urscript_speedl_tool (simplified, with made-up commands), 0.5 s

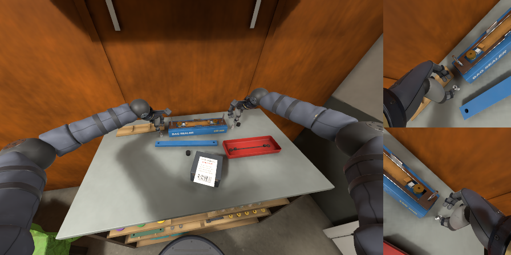R 242 467 578, 0 100 0, -27 0 96, 29, tips 15 24 125, 24 69 126, 6 69 125, -10 40 66, -21 39 60. L -174 474 511, 1 100 0, -7 0 -100, 30, tips 15 -24 124, 23 -69 125, 6 -69 126, -10 -40 66, -22 -39 60. Base. Head 0 43. Camera 548, 0 68 73, 100 0 0

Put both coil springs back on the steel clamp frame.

right: speedl(in_tool([-0.021, -0.004, 0.033, 0.00, 0.01, 0.00]), a=5)
right: rq_move(176)
right: set_thumb([0.000, 0.000, 0.000])
right: set_index([0.000, 0.000, 0.000])
right: set_middle([0.000, 0.000, 0.000])
right: set_ring([0.000, 0.000, 0.000])
right: set_little([0.000, 0.000, 0.000])
left: speedl(in_tool([-0.002, 0.001, 0.016, 0.00, -0.01, 0.01]), a=5)
left: rq_move(176)
left: set_thumb([0.000, 0.000, 0.000])
left: set_index([0.000, 0.000, 0.000])
left: set_middle([0.000, 0.000, 0.000])
left: set_ring([0.000, 0.000, 0.000])
left: set_little([0.000, 0.000, 0.000])
set_base([0.000, 0.000, 0.000])
set_head([0.00, 0.00])
